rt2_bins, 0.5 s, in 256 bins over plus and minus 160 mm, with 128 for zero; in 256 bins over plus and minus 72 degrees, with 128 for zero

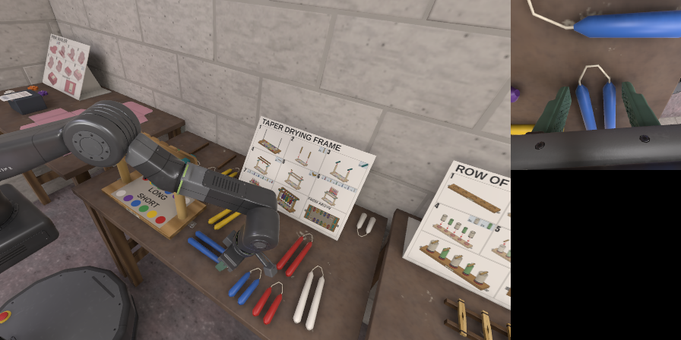R 394 -567 20, 1 43 -90, -100 3 0, 58. Base. Camera 82 -803 649, 69 39 -61, 54 -84 8

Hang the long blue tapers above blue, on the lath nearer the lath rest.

0 128 129 125 128 128 128 151 128 128 128
